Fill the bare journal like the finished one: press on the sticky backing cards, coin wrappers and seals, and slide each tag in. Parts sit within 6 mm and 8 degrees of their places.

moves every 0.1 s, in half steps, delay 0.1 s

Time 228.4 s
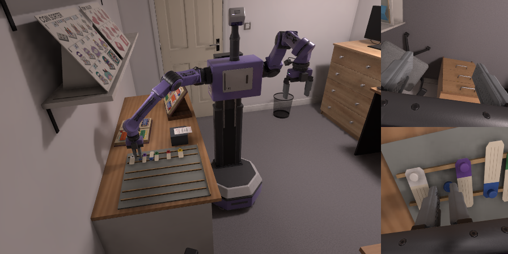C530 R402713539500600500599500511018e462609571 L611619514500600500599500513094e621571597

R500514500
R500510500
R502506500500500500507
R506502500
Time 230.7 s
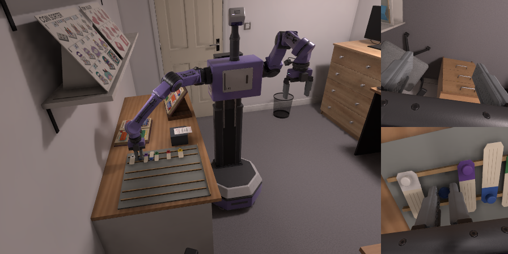C530 R404713539500600500599500511018e464607570 L611619514500600500599500513094e621571597

R469440559
R454452582500502500500
R444472603
R441488609
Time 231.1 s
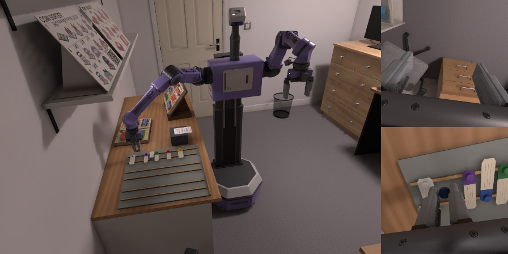C530 R398703551500600500599500511018e461598576 L612619514500600500599500513094e621571597

R441498611500502500500e458494538
R441500611
R441500609
R441500611502502500500
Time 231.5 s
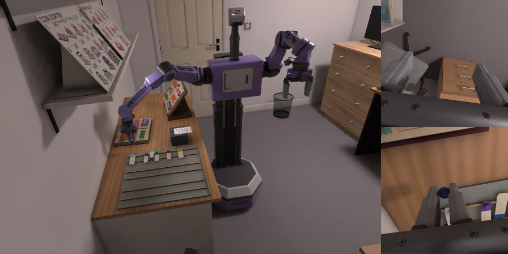C530 R386702571500600499600500510018e452597583 L611619514500600500599500513094e621572597

R441500611
R439500611
R441500609500502502500e456520546
R441500609
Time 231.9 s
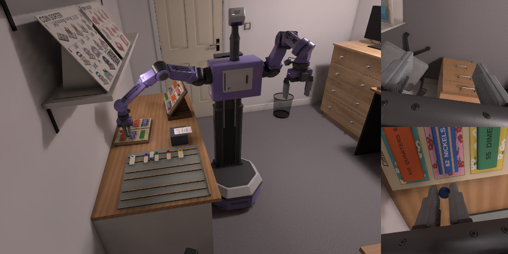C530 R375702591501600500600499509018e443600593 L611619514500600500599500513094e621572597

R441500609500502502500
R441502609500502500500
R445506603500502500500
R448508594
